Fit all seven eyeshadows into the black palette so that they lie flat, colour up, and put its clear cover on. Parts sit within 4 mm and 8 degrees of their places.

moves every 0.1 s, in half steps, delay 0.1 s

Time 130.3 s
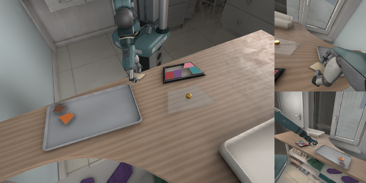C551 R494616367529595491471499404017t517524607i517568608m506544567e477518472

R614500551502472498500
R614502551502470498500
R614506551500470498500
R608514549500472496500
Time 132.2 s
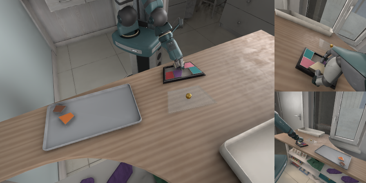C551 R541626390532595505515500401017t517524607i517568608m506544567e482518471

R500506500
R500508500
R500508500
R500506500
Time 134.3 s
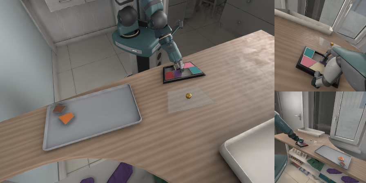C551 R541628390534594505513501401023t517520607i517573608m506543568e483518469

hold
hold
R486486493500504500500t499496500i499506499m500500501
R467472484500508500500i499507499m500500502
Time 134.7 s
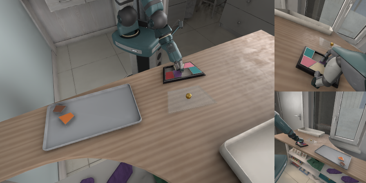C551 R541628390534594505512501401024t517520607i516573608m506543572e483518469

R439464471498516500500i499504499m500500502
R418466460498522502500i500501500m500500502
R400470451500526504500i500499500
R390472445500528504500
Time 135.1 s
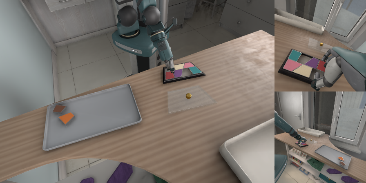C551 R528621383534594500500500400030t516516607i516579607m506543574e479517474

R386480443500528504500
R384488443500528504500
R381496442500528506500
R379498442500526506500
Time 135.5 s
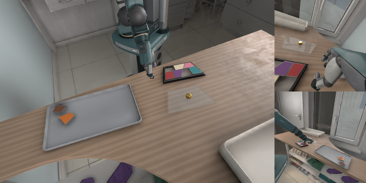C551 R507618372532595494480501402030t516516607i516578607m506543574e478517475

R379500442500526504500
R381500442500526504500
R379502442500524504500
R379502442500522504500
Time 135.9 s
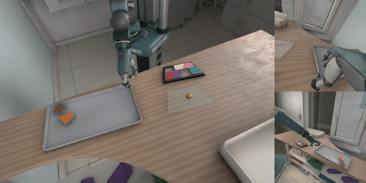C551 R484617360528595489463500407030t516516607i516578607m506543574e477518468

R379500442502520504500
R380500444502520504500
R380500444500518504500
R380502444500516504500
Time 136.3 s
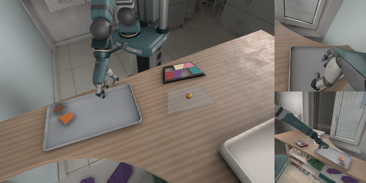C551 R461617348524596487450501413030t516516607i516578607m506543574e473520457

R380504444500516504500
R382508445500514504500
R390516449502512504500
R400524453502510504500
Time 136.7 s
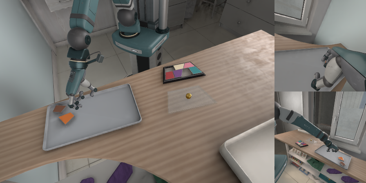C551 R438618337520597485441500419030t516516607i516578607m506543574e466525445

R414526462500510502500
R429524469500508502500
R447518476
R461514482500502502500
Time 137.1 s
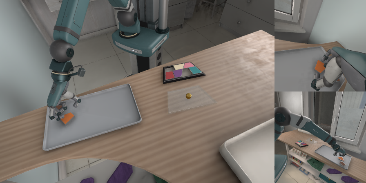C551 R422623329518597486436500423030t516516607i516578607m506543574e459532434

R478506493498502502500
R490502500
hold
R500500500
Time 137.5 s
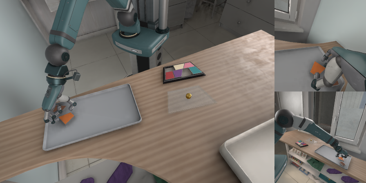C551 R418624327517597485436499424030t516516607i516578607m506543574e456534432

Rt500498502i500501502
hold
R500502500
R502512498
R504520496500498500500
R502522498
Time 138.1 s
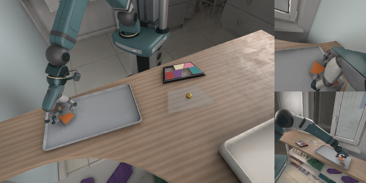C551 R418625327517597485436499423032t516514609i516579609m506543574e456534431

R502518500
R500512500
hold
hold
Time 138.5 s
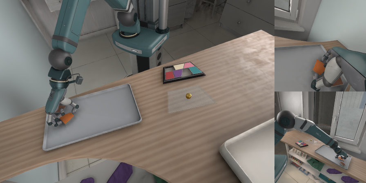C551 R419629327517597485436499423032t516514609i516579609m506543574e456536430

hold
Rt500504498i500496498
hold
Rt500504498i500496499
Rt501504499i501496500
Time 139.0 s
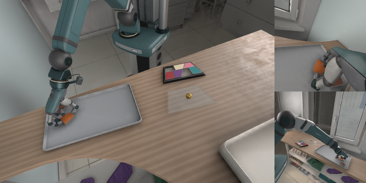C551 R419629326517597485436499423028t516517607i516576608m506543574e456536430

Rt500502499i500498499
Rt500503499i500497499m500500497
R500500502498504498500
R500498502496508494500m500500497
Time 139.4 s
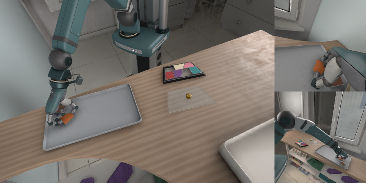C551 R419629326517597485436499423026t516519606i516575608m506543574e456536430

R500498502494512492500m500500497
R498500500494512494500m500500497
R498500500496508496500
R500500500m500500497
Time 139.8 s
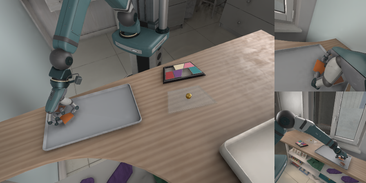C551 R419629327520596480431500428026t516519606i516575608m506544569e456535430

hold
hold
hold
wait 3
R512486505500498500500
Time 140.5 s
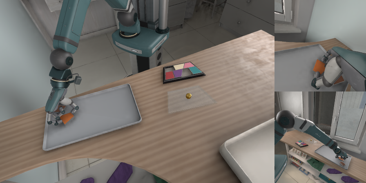C551 R419629327521596479430500429026t516519606i516575608m506544567e456535430

R528470511
R553460522498494500500
R577462532500490500500
R594464538500486500500
